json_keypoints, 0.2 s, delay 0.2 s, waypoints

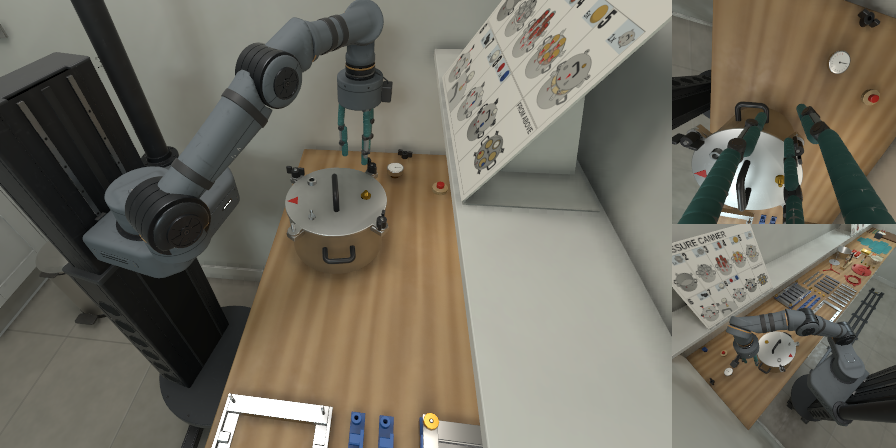R 395 362 167, -1 -1 -100, 35 94 -1, 55. Base. Camera 626 -389 712, -26 65 -72, 94 34 -4
{"arm": {"points": [395.3, 363.2, 287.3, 381.5, 327.0, 167.6, 407.9, 397.3, 166.9]}, "base": [0.0, 0.0, 0.000]}

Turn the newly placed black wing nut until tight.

{"arm": {"points": [432.6, 374.6, 287.3, 419.7, 340.6, 167.0, 445.0, 410.8, 167.5]}, "base": [0.0, -0.2, 0.000]}
